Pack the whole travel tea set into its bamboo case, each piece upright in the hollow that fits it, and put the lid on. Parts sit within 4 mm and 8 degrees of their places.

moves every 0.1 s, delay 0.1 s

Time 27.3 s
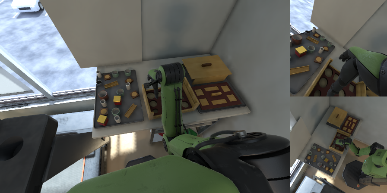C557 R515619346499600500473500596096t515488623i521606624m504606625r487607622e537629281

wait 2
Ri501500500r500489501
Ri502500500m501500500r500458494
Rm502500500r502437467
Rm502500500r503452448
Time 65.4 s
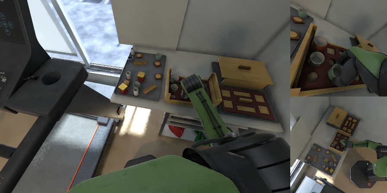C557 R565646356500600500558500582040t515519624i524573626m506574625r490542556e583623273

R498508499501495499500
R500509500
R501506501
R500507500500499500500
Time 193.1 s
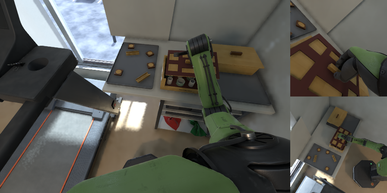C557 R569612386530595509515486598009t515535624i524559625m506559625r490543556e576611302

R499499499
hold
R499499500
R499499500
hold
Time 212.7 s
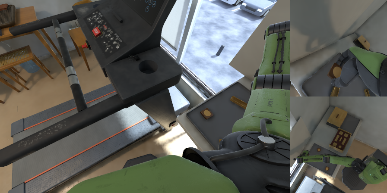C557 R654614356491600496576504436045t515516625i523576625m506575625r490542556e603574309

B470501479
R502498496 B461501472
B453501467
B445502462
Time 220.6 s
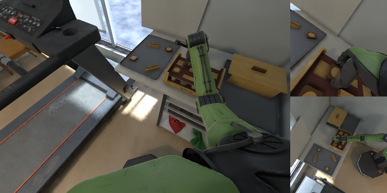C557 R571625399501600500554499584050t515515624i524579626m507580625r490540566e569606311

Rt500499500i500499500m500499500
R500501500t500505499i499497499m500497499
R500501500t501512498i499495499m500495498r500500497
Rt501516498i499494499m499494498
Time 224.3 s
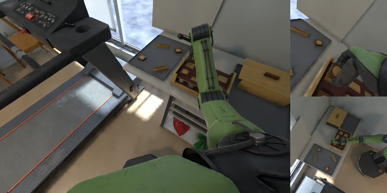C557 R574618399502600500557499582045t515516624i524577625m507577625r489543556e571602314

R503521500
R501513499
R500505499
hold
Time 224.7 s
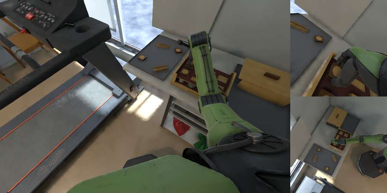C557 R575625399502600499557500582045t515516624i524577625m507577625r489543556e572605311

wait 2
R499501500
R499503500
R500505500
R502505500
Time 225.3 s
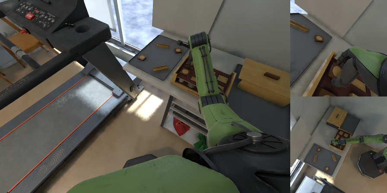C557 R575625399502600499557499582045t515516624i524577625m507577625r489543556e572605311

R501504500
hold
R499501500
hold
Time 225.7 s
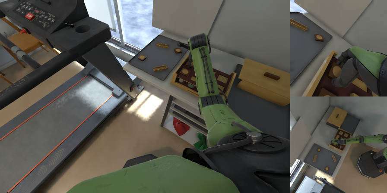C557 R575627399502600499557499582045t515517624i524577625m507577625r489543556e572606310

hold
hold
Rt501507499i499497500m500496499
Rt500499500i500499500m500499500
Rt500498500i500501500m500502500
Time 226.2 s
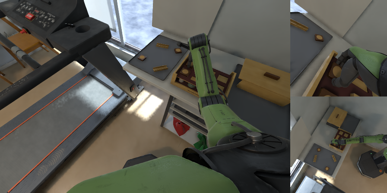C557 R575627399502600499557500582046t515516624i524577625m507577625r489543556e572606310

R499498500t500498500i500503500m500503500
R497488502500499500500t500498500i500504500m500503500
R491478505500497500500m500502500
R478477511500491500500i500501500r500498504
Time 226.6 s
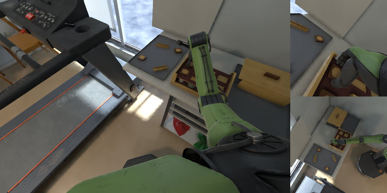C557 R574624399502600500557499582052t515513624i524580625m507580625r489543556e571605311

R463484518500486501500t500505500i500496500m499495500r501497510
R452495525501482502500i500495500
R448505528501481501500t500505500i500495500m500495500
R457517523501484501500i500499500m500499500
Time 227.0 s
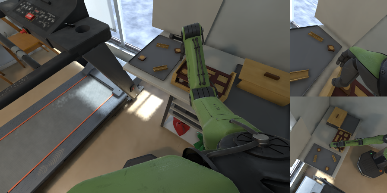C557 R558619407500600500538500593044t515517624i524577625m506576625r490540565e562602317

R470526515501488500500t501507499i499497500m500497499r500501499
R484534507500492500500t500501500i500499500m500499500r500500501
R494536502500496499500t500505499i500496499m500496499r500500499
R498524500500498500500t500498500i501500500m500500501r500500501
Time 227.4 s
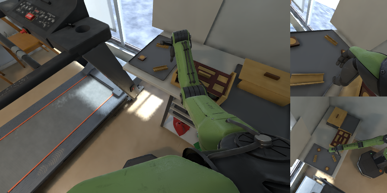C557 R547630413500600500523500597038t515521624i524574625m506574625r490540566e553601319

Ri500501500m500501500
R500500500t500497501
hold
hold
B507500499
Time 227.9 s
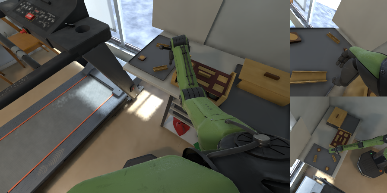C557 R547634413501600500522500598040t515519624i524574625m506574625r490540566e553603318

B519500497
B534500494
B546500491
B555499489
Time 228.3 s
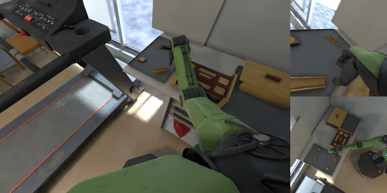C557 R547634413500600501522499598040t515519624i524574625m506574625r490540566e553603319

B561499488
B564499488
B563499489
B559499489
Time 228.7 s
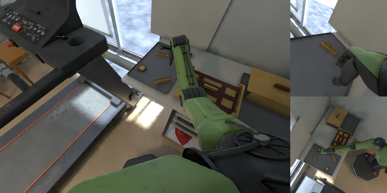C557 R547634413500600500522500598040t515519624i524574625m506574625r490540566e553603318

B552499492
B543500493
B531500495
B517500497
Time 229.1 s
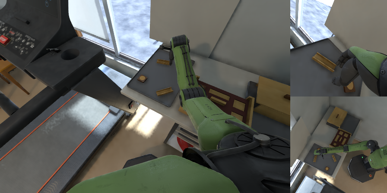C557 R547635413501600500522500598040t515519624i524574625m506574625r490540566e553603317

hold
hold
hold
hold
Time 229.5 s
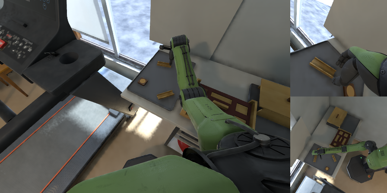C557 R547634413500600500522500598040t515519624i524574625m506574625r490540566e553603318

hold
hold
hold
R496496502500499500500
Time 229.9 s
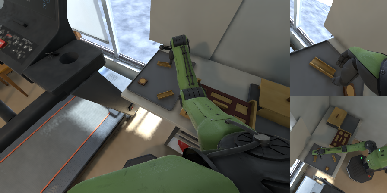C557 R547634413501600500522500598040t515519624i524574625m506574625r490540566e553603317

R492495505499497500500
R485501508499495500500
R480507509500494500500
R480511509501494500500
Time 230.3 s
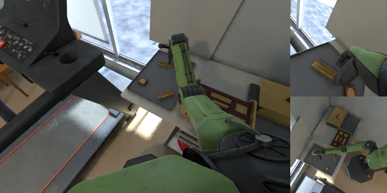C557 R544634415501600499518501598040t515519624i524574625m506574625r490540566e551601319

R484509509501495500500
R490506506
R496501502500499500500
hold
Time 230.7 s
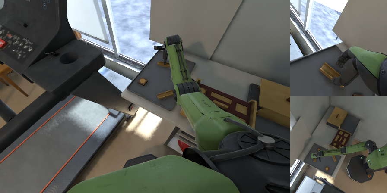C557 R537637418500600500511500599040t515519624i524574625m506574625r490540566e546599321

hold
hold
R500504499
R501507498
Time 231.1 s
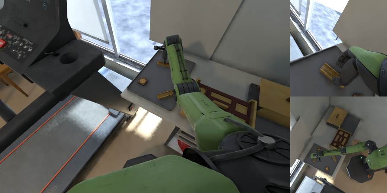C557 R537637418500600500511500599040t515519624i524574625m506574625r490540566e546599321

R501510498
R500510499t500505500i500497500m500496500
R500511500t500506500i500496500
R499510500i500496500m500496500
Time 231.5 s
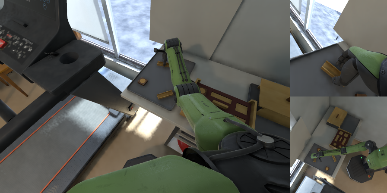C557 R537641417500600500511500599038t515520625i524574625m506573625r490540566e546600321

R500506500t500505500i500496500m500496500
R500503500t500504500i500496500m500496500
Rt500499500i500501500m500496500
Rt500502499i499500500m501500500
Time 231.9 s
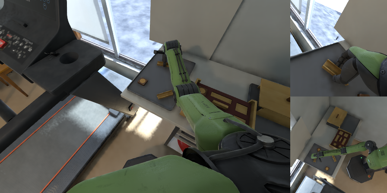C557 R537644417500600500511500599028t515525625i524569625m506567625r490540566e546600320

R500500500500500500500t500508498i500498499m500499499r500500499
Rt501513497i500495499m500497498r500500497
Rt501514497i500494499m499494498
Rt501512497r500500497
Rr500500497
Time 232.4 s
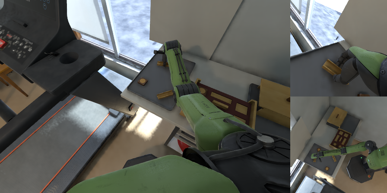C557 R537644417500600500511500599026t515528624i524569625m506568625r490540564e546600320

Ri499494499r500500497
Rr500500497
R500499500
R500489500r500501497
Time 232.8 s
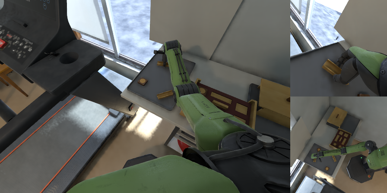C557 R537644417500600500511500599026t515528624i524569625m506568625r490541560e546600320

R500476500
R500462500500501500500
R499453500r500501499
R499454500
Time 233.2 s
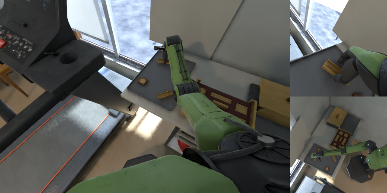C557 R537635417500600500511500599026t515528624i524569625m506568625r490541557e547599321

R500463500500500500500
R500478500
R500492500
Ri499493498r500501499
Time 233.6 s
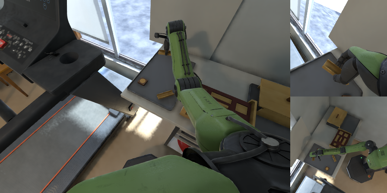C557 R537619417500600500512500599026t515528624i524569625m506568625r490542557e547595324

hold
hold
B494500492
B484500478
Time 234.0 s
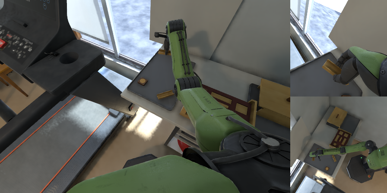C557 R537619417500600500512500599026t515528624i523569625m506568625r490543556e547594324

R502498498 B471501461
B460502446
R503497496 B452503436
B447503431
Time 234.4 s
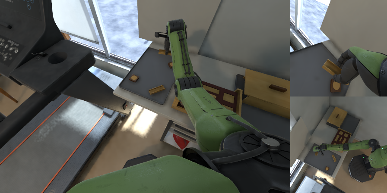C557 R538620417501600500512500599026t515528624i523569625m506568625r490543556e550594320

R500500499500500500500 B446503429
B448503431
B453503437
R499500501 B461502449
